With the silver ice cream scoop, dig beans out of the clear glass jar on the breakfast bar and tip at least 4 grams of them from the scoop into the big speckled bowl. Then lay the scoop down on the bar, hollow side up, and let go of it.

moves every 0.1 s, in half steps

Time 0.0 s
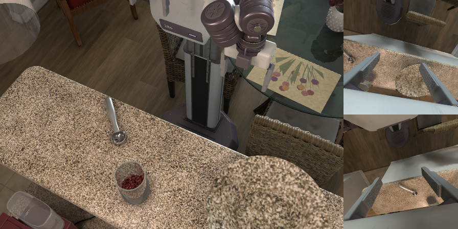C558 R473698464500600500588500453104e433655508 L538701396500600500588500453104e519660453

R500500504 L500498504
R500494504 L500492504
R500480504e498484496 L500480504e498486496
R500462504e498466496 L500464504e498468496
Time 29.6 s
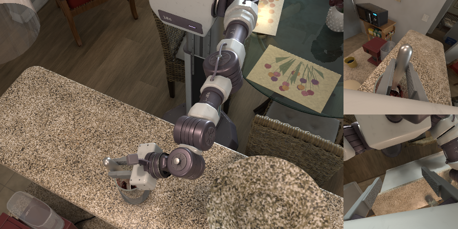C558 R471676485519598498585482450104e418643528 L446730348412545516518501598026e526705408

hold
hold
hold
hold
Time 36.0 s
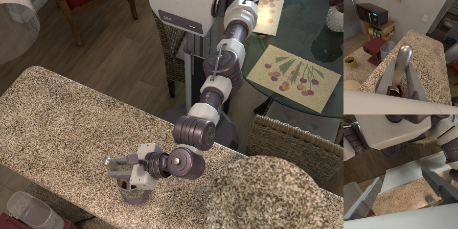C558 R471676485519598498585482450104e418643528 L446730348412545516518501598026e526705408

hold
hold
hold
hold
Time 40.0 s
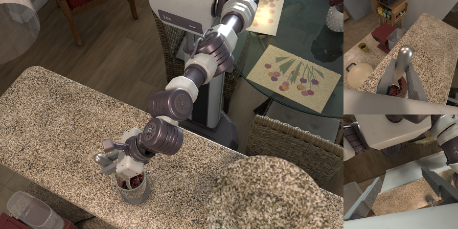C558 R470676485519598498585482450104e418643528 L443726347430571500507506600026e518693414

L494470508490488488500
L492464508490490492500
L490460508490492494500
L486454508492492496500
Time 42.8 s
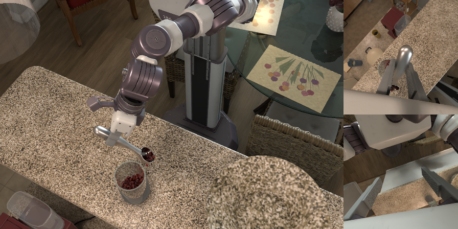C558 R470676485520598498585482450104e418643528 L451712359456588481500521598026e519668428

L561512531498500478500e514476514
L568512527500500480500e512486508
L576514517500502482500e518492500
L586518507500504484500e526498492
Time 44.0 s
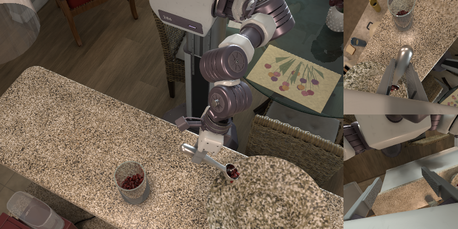C558 R471676485520598498585482450104e418643528 L506725350464592484511521597026e553668422

L581504469501500532500
L574500473501500536500
L566498479499502538500
L556496485497502538500
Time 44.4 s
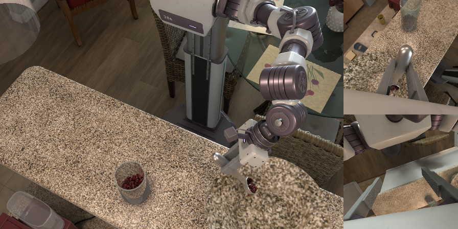C558 R471676485519598498585482450104e418643528 L522726344441579485506523597026e573678419

L548492489495502538500
L540490493495502538500
L538490497495502538500
L536490499495502538500
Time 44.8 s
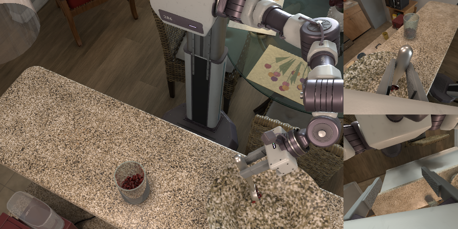C558 R471676485519598498585482450104e418643528 L532724341421559484500527596026e589689420

L534490499495502536500
L536488501495502538500
L536486503495502538500
L534486503497502538500
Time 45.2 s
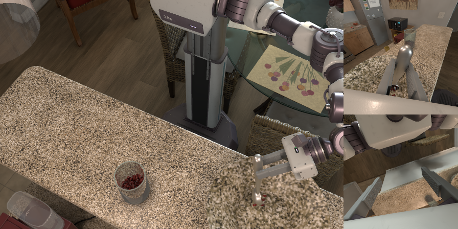C558 R471676485519598498585482450104e418643528 L540722341407534484494529596026e599701421

L532488505497504538500
L532488507495504538500
L532486509495502538500
L530488509497502536500
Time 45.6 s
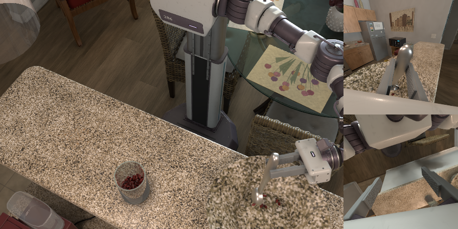C558 R471676485519598498585482450104e418643528 L547720341401506486488529595026e604714423

L524490508498502528500
L514492508498502520500
L504492508498502512500
hold
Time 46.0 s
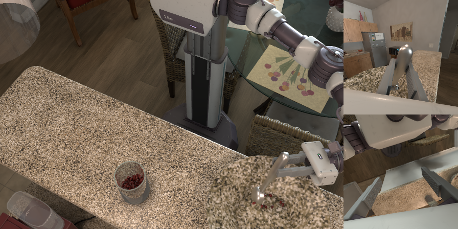C558 R471676485519598498585482450104e418643528 L550719341401493487486528595026e604721422

L496496506
hold
hold
L500498506
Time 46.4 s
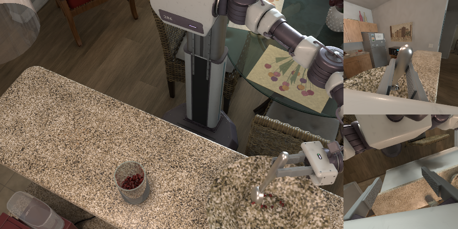C558 R471676485519598498585482450104e418643528 L550719342401493488486528595026e604721422

L492496508500500498500
L470488511496502492500
L444478519494504484500
L418470527490506476500
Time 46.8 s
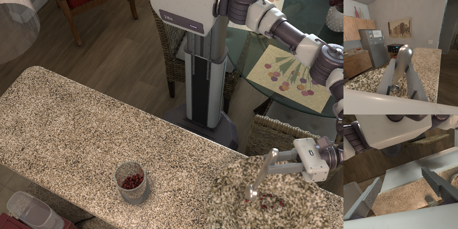C558 R471676485519598498585482450104e418643528 L542717343401501490491532594026e605719423

L403468534489506468500
L399468538489506464500
L405474538489506464500
L411482536489508464500
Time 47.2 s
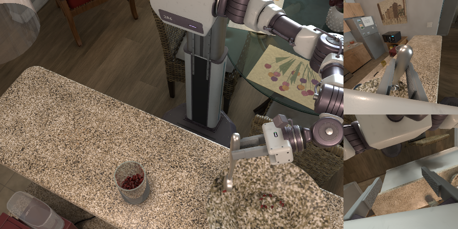C558 R471676485519598498585482450104e418643528 L521711351404526493505541591026e602707422

L417492537491506464500
L425500537491506464500
L433508535491506464500
L439514533491506464500
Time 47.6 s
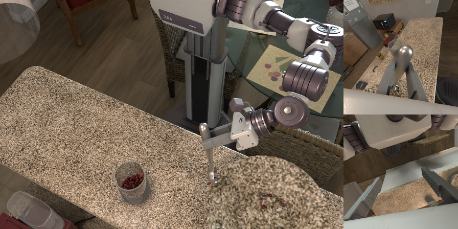C558 R471676485519598498585482450104e418643527 L506712357414551495521543588026e593694420

L443520533491504462500
L449530533491504462500
L457538531493504462500
L464544527493504462500
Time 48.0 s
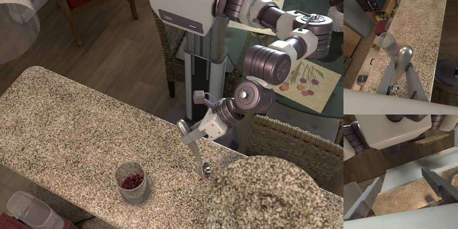C558 R471676485519598498585482450104e418643528 L495720363432573493535540584026e581684419

L470546525493504462500e434472491
L476548526491504464500
L480550524491504464500
L484550522493504464500
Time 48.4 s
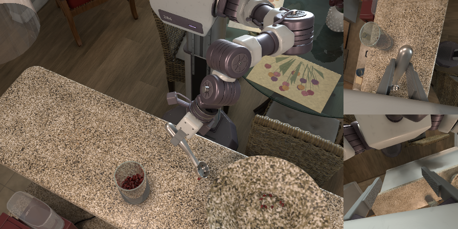C558 R471676485519598498585482450104e418643527 L490731367455589490548534581026e569678417

L486552524493504462500e422472503
L488554522491504462500e422472507
L492552520489504462500e420478507
L494552520491502462500
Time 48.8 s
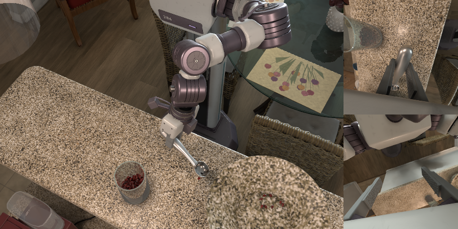C558 R471676485519598498585482450104e418643528 L488743371481597484559524577026e553672419

L496554518491502464500
L500554518489504464500
L502554516491504462500
L504554512495502462500e396510514
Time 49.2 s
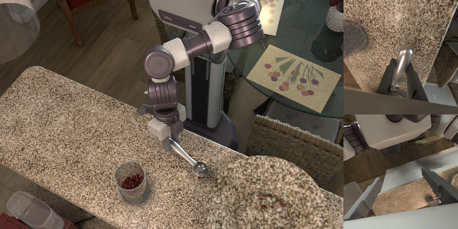C558 R471676485519598498585482450104e418643527 L488756374509597478566511575026e536673419

L504552508497500466500e398518514
L504548506498500474500e422528507
L504540504498500484500
L506524502498500492500
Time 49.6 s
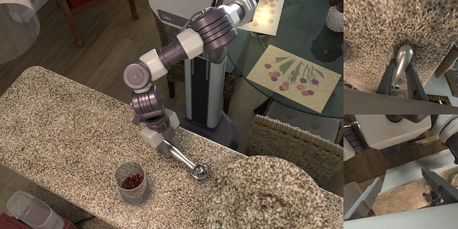C558 R470676485520598498585482450104e418643528 L488766374525594477567500574026e520677421

L506510502
hold
L504500504500500500512
hold
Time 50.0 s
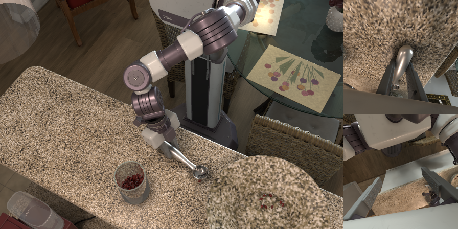C558 R471676485519598498585482450104e418643528 L488767374526594477567500575026e519678421

hold
hold
hold
hold
